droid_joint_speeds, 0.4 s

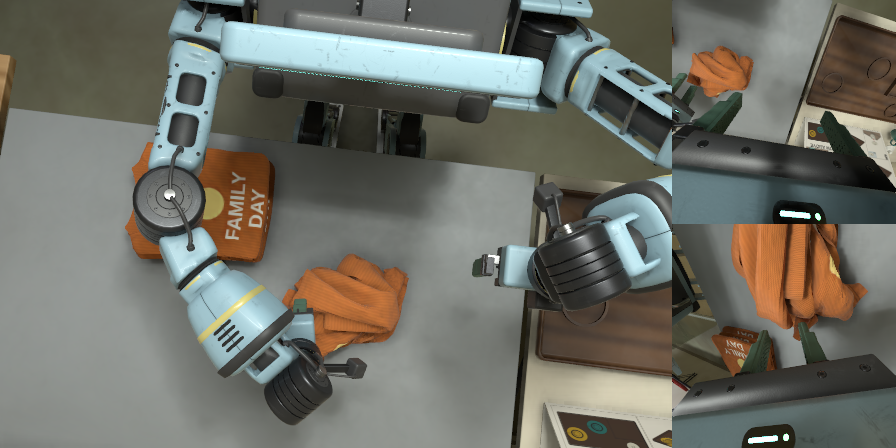R joints 138 6 -102 56 -56 109 -50, 546 -65 903, -43 -8 -90, 88 17 -44, 40. L joints 166 41 -89 92 -55 115 -121, 446 228 1135, 0 0 -100, 0 100 0, 110. Torso joints 284. Base. Camera 509 -16 2002, -11 -1 -99, -12 99 0

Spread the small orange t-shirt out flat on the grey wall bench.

[-0.12, 0.08, -0.04, 0.14, 0.06, -0.12, 0.36, 0.64, 0.00, 0.00, 0.00, 0.00, 0.00, 0.00, 0.00, 0.00, 0.000, 0.000, 0.000, 0.000]
